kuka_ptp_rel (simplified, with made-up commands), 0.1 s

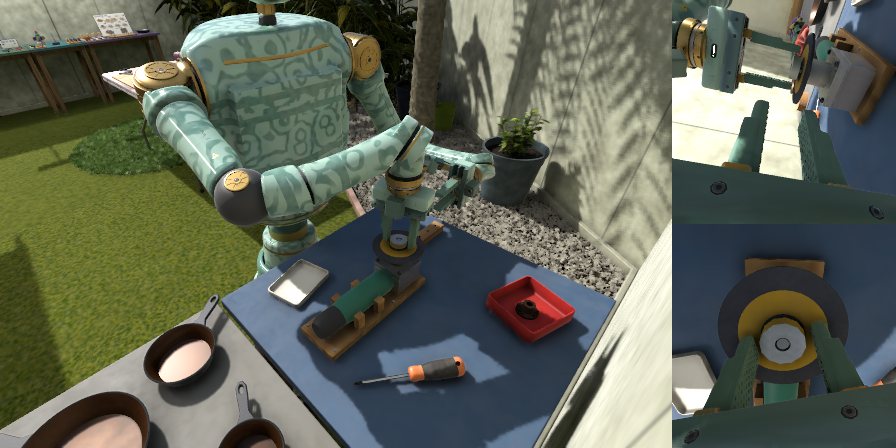R joints 76 4 -77 86 112 -125 -169, 441 39 134, 0 -1 -100, 93 36 -1, 45. L joints 4 29 5 97 147 -96 36, 407 208 140, 19 -98 0, -1 0 -100, 26. Torso joints 347. Base. Camera 832 -388 585, -67 46 -58, 60 80 -5

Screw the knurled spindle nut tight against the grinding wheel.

R: PTP_REL {A1 -0.14, A2 -0.05, A3 0.09, A4 -0.16, A5 -0.11, A6 -0.01, A7 -0.57}
R: GRIP(5.1)
L: PTP_REL {A1 0.03, A2 0.00, A3 -0.01, A4 -0.05, A5 0.01, A6 -0.01, A7 0.00}
